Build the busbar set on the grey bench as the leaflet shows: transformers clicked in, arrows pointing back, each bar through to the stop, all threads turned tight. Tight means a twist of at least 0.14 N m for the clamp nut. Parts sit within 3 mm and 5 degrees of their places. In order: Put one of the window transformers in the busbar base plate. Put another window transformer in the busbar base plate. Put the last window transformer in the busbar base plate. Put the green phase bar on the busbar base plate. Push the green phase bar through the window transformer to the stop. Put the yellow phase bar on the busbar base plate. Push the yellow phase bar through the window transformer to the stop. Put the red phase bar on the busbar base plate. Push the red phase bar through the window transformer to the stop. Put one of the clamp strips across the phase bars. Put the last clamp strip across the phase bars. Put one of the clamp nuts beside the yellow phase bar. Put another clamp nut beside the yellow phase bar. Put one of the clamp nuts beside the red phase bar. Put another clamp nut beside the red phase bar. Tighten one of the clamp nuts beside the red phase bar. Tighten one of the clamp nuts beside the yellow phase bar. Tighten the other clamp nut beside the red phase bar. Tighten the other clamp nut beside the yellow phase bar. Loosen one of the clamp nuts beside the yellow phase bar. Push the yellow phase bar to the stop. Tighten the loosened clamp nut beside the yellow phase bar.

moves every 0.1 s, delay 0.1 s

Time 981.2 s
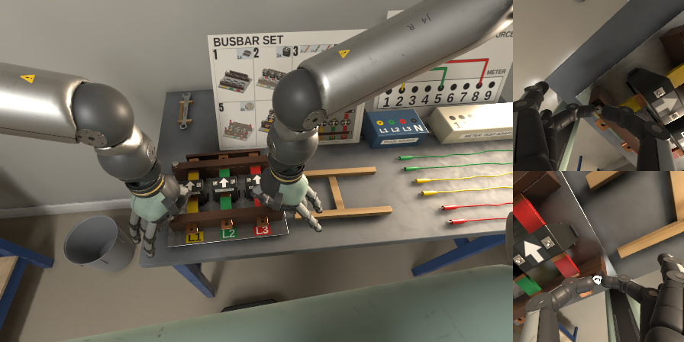C556 R510632317500600500595500469008t500485629i523588640m500511631r477594637e573524330 L450633312500600500562500579007t500513629i523422644m500489631r477421645e387524298 E491556

R501501499500502500500
R501501499500502500500t500515490i500498501m500476482r500499501
R501501499500503500500
R501501499500503500500t500516489i500498501m500475481
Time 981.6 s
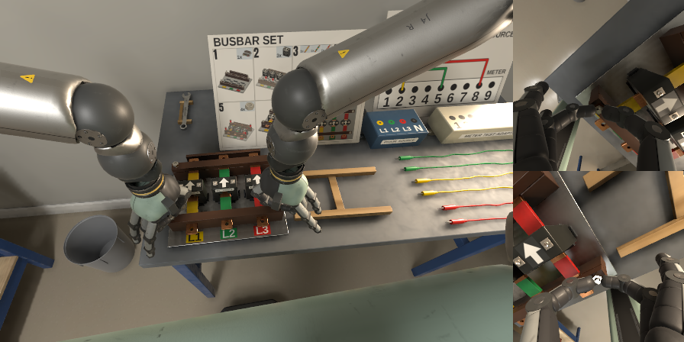C556 R510632317500600500594500467008t500485629i523586641m500511631r477594637e574524330 L450633312500600500562500579007t500513629i523422644m500489631r477421645e387524298 E491556

Rt500517489i500498501m500474480r500499501
R501501499500502500500
R501501499500503500500t500517488i500498501m500473479
R501501499500504500500t500518488m500472478r500499501
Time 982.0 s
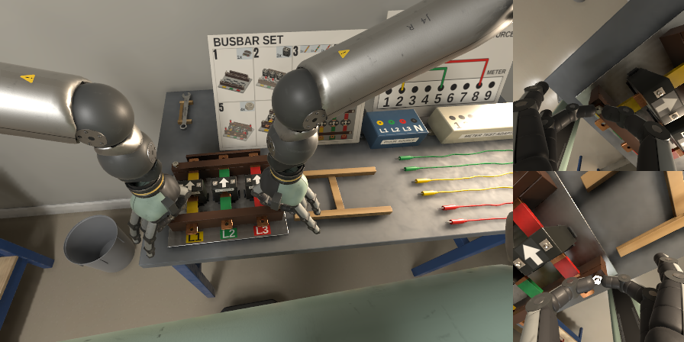C556 R510632317499600500594500465008t500486629i523584642m500511631r477592638e574524330 L450633312500600500562500579007t500513629i523422644m500489631r477421645e387524298 E491556

R501501499500504499500
R501501499500504499500t500519487i500498501m500471477
R501501499500504500500
R500499499500500500500t500519486i500498501m500470475r500499500
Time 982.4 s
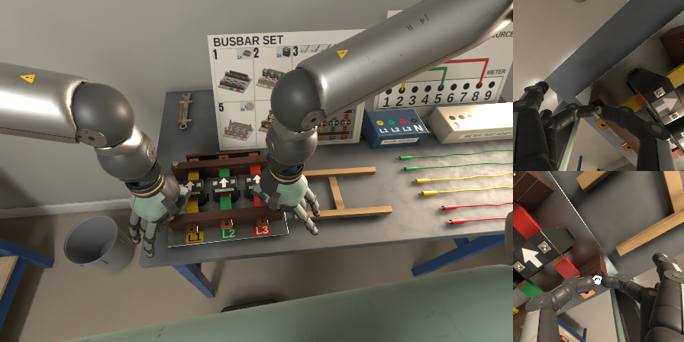C556 R510632317500600500592500460008t500486629i523582642m500511631r477591639e574524330 L450633312500600500562500579007t500513629i523422644m500489631r477421645e388524298 E491556

hold
Rt500520485i500498501m500470473r500498501
Rt500521484m500469472r500494503
Ri500498501r500493504
